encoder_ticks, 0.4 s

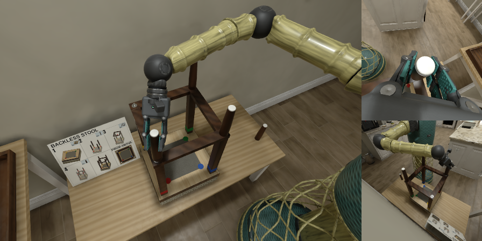R joints 91 50 90 96 124 60 -52, 792 -112 629, 1 70 -72, 100 -1 0, 32. Torso joints 737. Base. Camera 688 198 1181, 4 -59 -80, -100 -8 1
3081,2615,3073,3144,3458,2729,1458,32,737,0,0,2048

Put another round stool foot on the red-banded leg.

3079,2612,3073,3143,3463,2730,1460,0,736,0,0,2048
